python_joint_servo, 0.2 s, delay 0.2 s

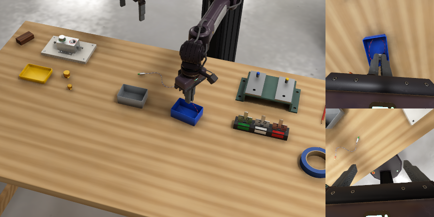R joints 19 -8 -41 95 16 -115 26, 442 44 232, 0 0 -100, 0 -100 0, 110. L joints 17 9 25 74 5 -93 -114, 500 446 102, 0 0 -100, 99 11 0, 5. Torso joints 887. Camera 1352 1314 1305, -45 -53 -72, -77 64 1
right.servo_j([0.333, -0.135, -0.708, 1.653, 0.276, -2.005, 0.459])
right.gripper.move(0.110)
left.servo_j([0.302, 0.152, 0.433, 1.298, 0.080, -1.629, -1.998])
left.gripper.move(0.005)
torso.move(0.887)

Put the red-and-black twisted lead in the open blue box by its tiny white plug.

right.servo_j([0.333, -0.135, -0.707, 1.652, 0.276, -2.005, 0.458])
left.servo_j([0.287, 0.139, 0.440, 1.248, 0.090, -1.556, -1.969])
left.gripper.move(0.000)
